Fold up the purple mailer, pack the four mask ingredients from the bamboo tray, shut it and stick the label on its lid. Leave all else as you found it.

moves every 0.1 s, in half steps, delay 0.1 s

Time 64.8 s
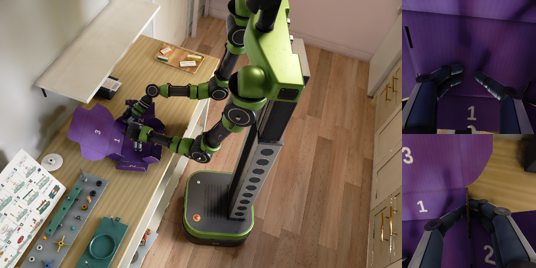C554 R430878546431572503503499600000t500492644i512506646m488506646e554825564 L450890511499600500505500600022t500520644i512481645m488480645e530820464

R570524493
R564532494
R536522493
R504508496
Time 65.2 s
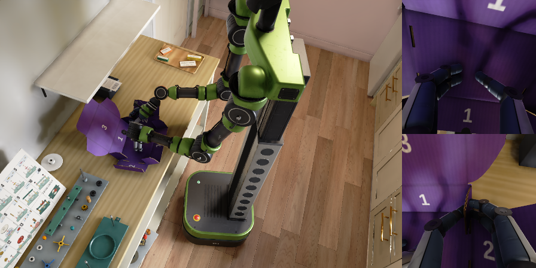C554 R437879546428570503503499600000t500492644i512506644m488505646e561825564 L450890511499600500505500600023t500520644i512480645m488480645e530820464

R474496497
R458492498 L502512496
R464492497 L500486496500498500500
Rm500477487 L498456492500496502500
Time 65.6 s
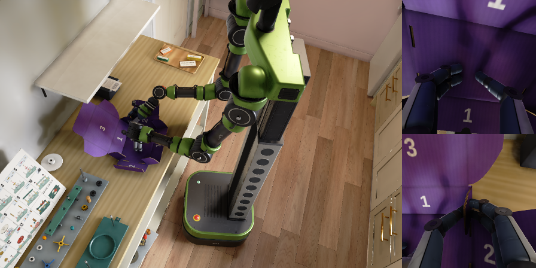C554 R433879546430571503503499600000t500492644i512507645m488505645e559825564 L450890511499600500504500600023t500520644i512479645m488480645e530820464

L497438480500496506500
L495430462500498512500t500502500i500499500m500498500
L491438432501500520500t500501500
R504500498498500502500 L484444407501500528500
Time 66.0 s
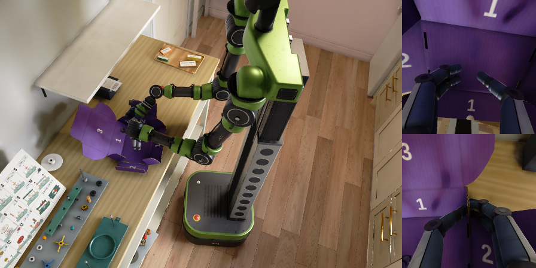C554 R431878545431572502502499600000t500492644i512506645m488505646e556825564 L449880506493600500503500600029t500524645i512478646m488477646e534822461

L478454387501500532500
L474464383501500532500
L468476403499500528500
L465482431499500522500
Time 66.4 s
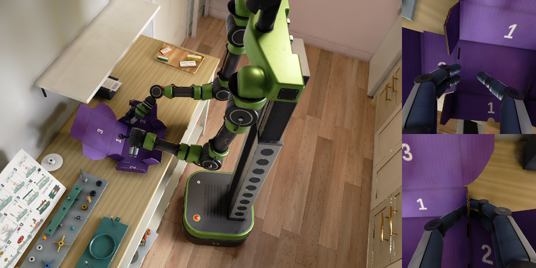C554 R431878545430572502502500600000t500492644i512506645m488505646e556825564 L444873488476597501503499600029t500524645i512477646m488477646e542824456

L473488463
Ri500477487m500478488
hold
L500498498
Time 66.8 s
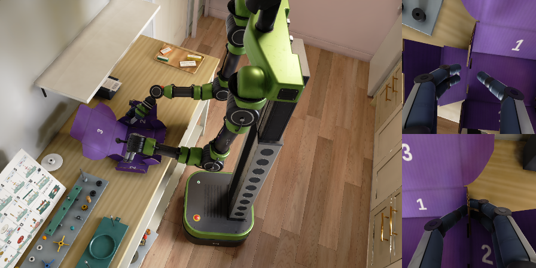C554 R431878545431572502502500600000t500492644i512506645m488505646e556825564 L440872484471596501503500600029t500524645i512477646m488477646e542824456

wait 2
L502500500
hold
R504498500
hold
L502500500
Ri500476486m500478489
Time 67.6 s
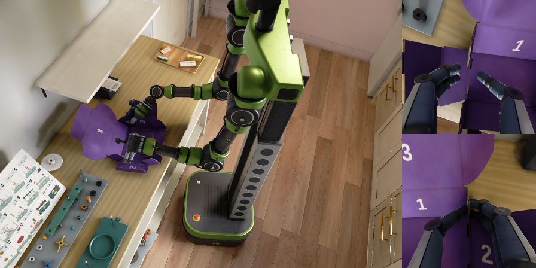C554 R431878545430572502502500600000t500492644i512506645m488505646e556825564 L440872483471596500503500600029t500524645i512477646m488477646e542824456

hold
hold
L474516503499502486500t500497500i500503500m500504500
L446532504499504470500t500496500i500504500
L420544505498506458500m500505500
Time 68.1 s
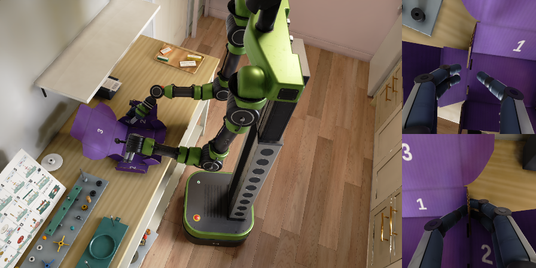C554 R432878545430572502502500600000t500492644i512506645m488505646e556825564 L439873484474597500503500600027t500522645i512478646m488478646e541824456

L416546503498506454500t500496500i500504500m500505500
L440532502499504466500t500496500i500504500m500505500
Li500504500m500505500
Lt500496500i500504500m500505500
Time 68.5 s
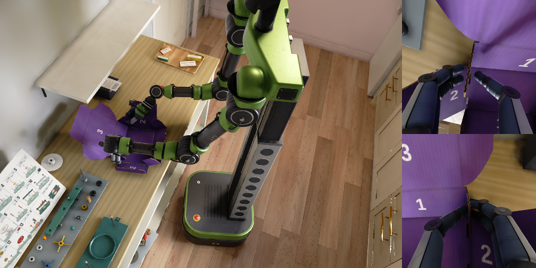C554 R431878545431572502502500600000t500492644i512506646m488505646e556825564 L426881484498600500506500600016t500517645i512484646m488485646e513813458

Lt500496500i500504500m500505500
Ri500475485 Li500504500m500505500
Lt500496500i500504500m500505500
Lt500496500i500504500m500505500
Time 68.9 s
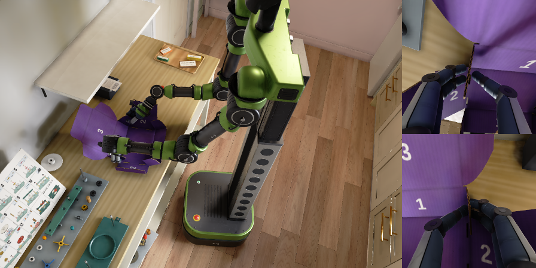C554 R432878545430572502502500600000t500492644i512506645m488505646e557825564 L427881484498600500506500600007t500513645i512488646m488490647e512813458

Li500504500m500505500
Lt500496501i500504501m500505500
Lt500501501i500504501m500500499
Lt500501500i500505500m500500499
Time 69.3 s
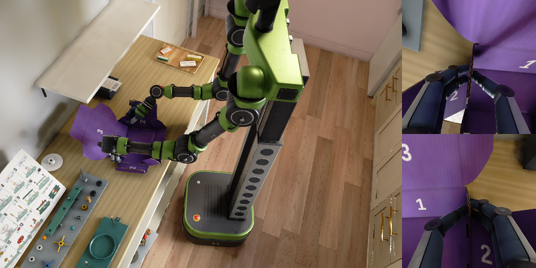C554 R431878545431572502502500600000t500492644i512506646m488505646e556825564 L426881484498600500506500600001t500510646i512492647m488493647e512813458

Lt500489494i500508496m500510495
Lt500477487i500515491m500519491
Rt500520489i500480489m500484493 Lt500469480i500521486m500525486
R502498500t500507497i500493497m500494498 Lt500471482i500521488m500524487
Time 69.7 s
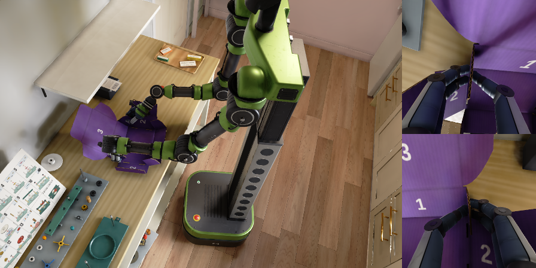C554 R431878545430572502502500600000t500492644i512506645m488505646e556825564 L427881484498600500506500600000t500509644i512495646m488494646e512813458

R502496500t500499500i500501500m500501500
R502494500t500498500i500502500m500502500
Rt500497500i500503500m500503500
R502494500t500497500i500504500m500504500
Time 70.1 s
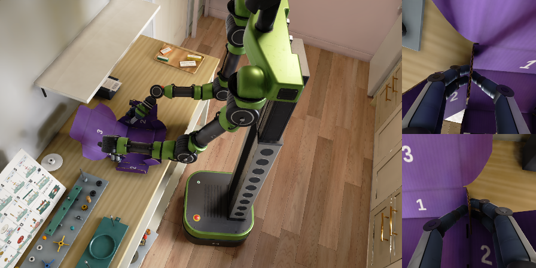C554 R431877545430572502502500600002t500489644i512509646m488508646e557825564 L426881484498600500507500600000t500508644i512495646m488494646e512813458

R510496500t500487500i500512500m500514500 L502498500
R546502498500502500500t500489501
R588512495i500509500
R622520491500504500500
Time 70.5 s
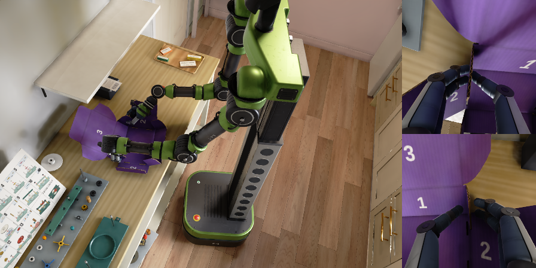C554 R437878545430572502503500600024t500479645i512520646m488520646e562825564 L426881484498600500507500600000t500508644i512495646m488494646e512813458

R636522491500504502500
R638518491t500499500
R638512489500504502500
R638508485
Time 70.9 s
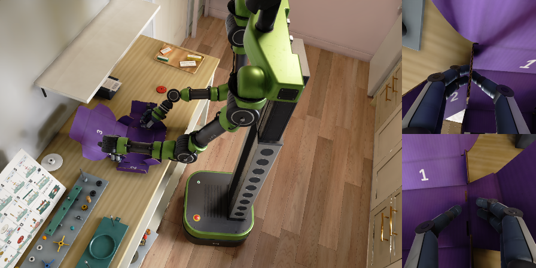C554 R456881543430571503505500600027t500477645i512521646m488522646e578824565 L427881484498600500507500600000t500508644i512495646m488494646e512813458

R631506481500504502500
R595504484
R554500492
Lt500473483m500525486
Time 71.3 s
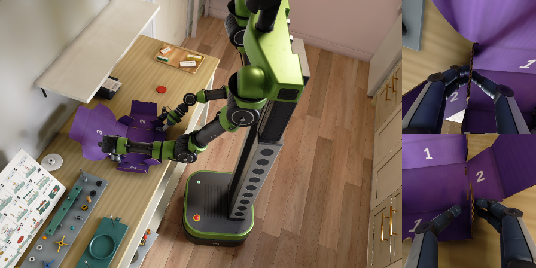C554 R475882541430571505507500600027t500477645i512521646m488522646e596819570 L427881484498600500507500600000t500508644i512495646m488494646e512813458

hold
hold
hold
Rt500504500i500496500m500495500
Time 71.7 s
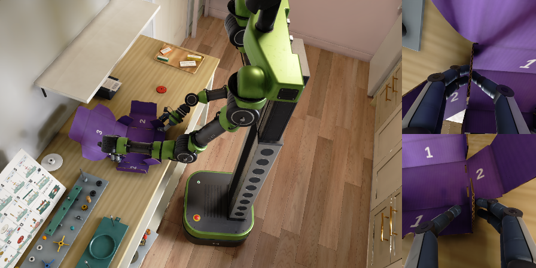C554 R476882541429571505507500600027t500477645i512521646m488522646e598818571 L426881484498600500507500600000t500508644i512495646m488495646e512813458

hold
Rt500504500
Rt500504500i500496500m500495500
Rt500504500i500496500m500495500
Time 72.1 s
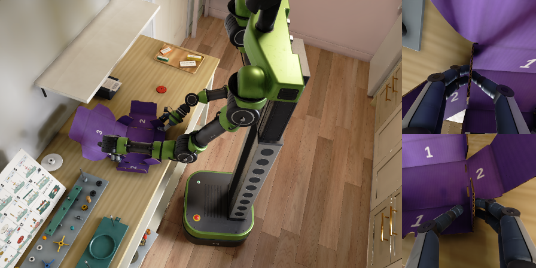C554 R476881541429571505507500600019t500481645i512518646m488517646e598818571 L427881484498600500506500600000t500508644i512495646m488495646e512813458

Rt500504500i500496500m500495500
Rt500504500i500496500m500495500
Rt500504500i500496500m500495500
Rt500504500i500496500m500495500
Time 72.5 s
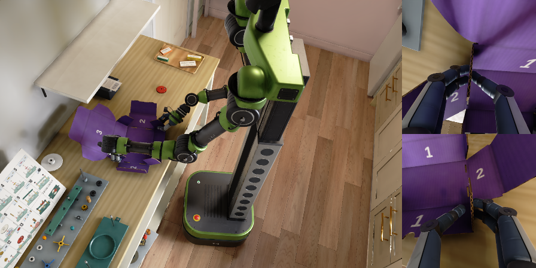C554 R476882541429571505507500600010t500486645i512513646m488512647e598818571 L427881484498600500506500600000t500508644i512495646m488495646e512813458

Rt500504500i500496500m500500499
Rt500504500i500496500
Rt500504500i500496500
Rt500504500i500496500m500501500
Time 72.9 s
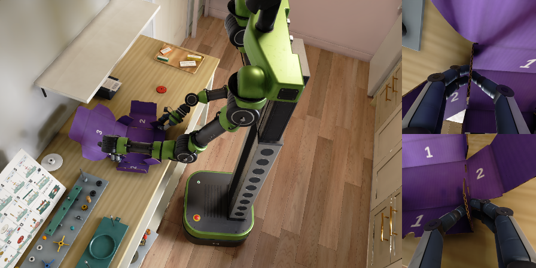C554 R476882541429571505507500600002t500491645i512509647m488512646e598818571 L427881484498600500506500600000t500508644i512495646m488495646e512813458

Rt500501500i500500499
Rt500510494i500492496m500492497
Rt500521487i500483491m500483492
Rt500528481i500476487m500477488
Rt500526483m500479489
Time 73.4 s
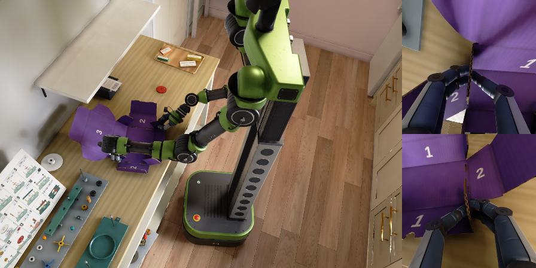C554 R476882541429571505507500600000t500494644i512508646m488509645e598818571 L427881484498600500507500600000t500508644i512495646m488495646e512813458

R498498500500500494500t500525484
R492496502499498480500
R484492505499496466500 L506498500500498506500
R478490505498498456500 L512500504503498516500
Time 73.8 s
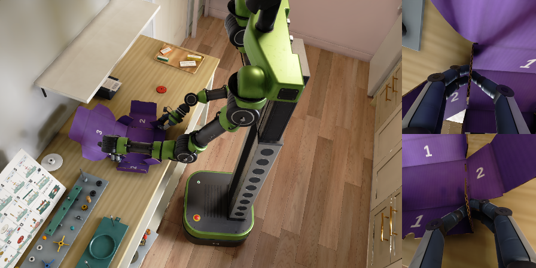C554 R475881541433574504506500600000t500494643i512507645m488509645e595819569 L427881484498600500506500600000t500508644i512495646m488495646e512813458

R476490505498498452500 L520500503503498528500
R474490503498500450500 L526500503503498538500
R474492503498500450500 L528500501504498544500
R474494503496500448500 L528502501504500548500
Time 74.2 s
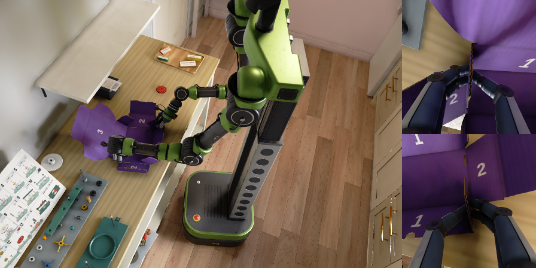C554 R472881541451587503505500600000t500495643i512507645m488509645e586822566 L428881485487599501505500600000t500508644i512494646m488495645e521817458

R472496503496500448500 L528504501504500550500
R472500501496500448500 L528506501502500550500
R472502501498500450500 L526508499502500550500
R472506501498500450500 L526508499504500550500
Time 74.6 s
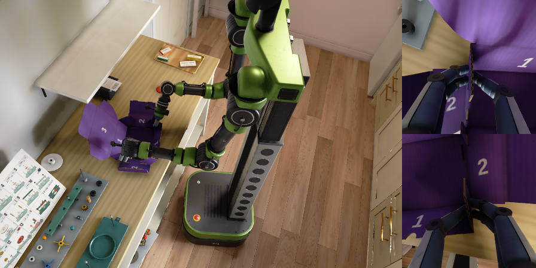C554 R468880542478597501505500600000t500495643i512507645m488509645e568825564 L432881485461592502505500600000t500508644i512494646m488495645e538823456

R472508501498500448500 L526510501504502550500
R472510501496500448500 L524510501504500550500
R474514501496500448500 L522512501502500548500
R474516501496500448500 L518512499502500542500
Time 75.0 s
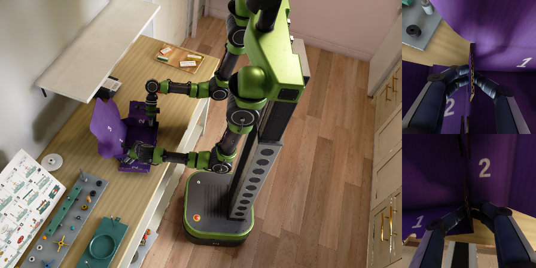C554 R464881542505600500505499600000t500495643i512507645m488509645e548824563 L435883484439579504505500600000t500508644i512494646m488495645e553825454

R480514501496500458500 L516510499501500536500
R490512500497500472500 L516510499503500532500
L516510501503502532500
L518514501503500530500
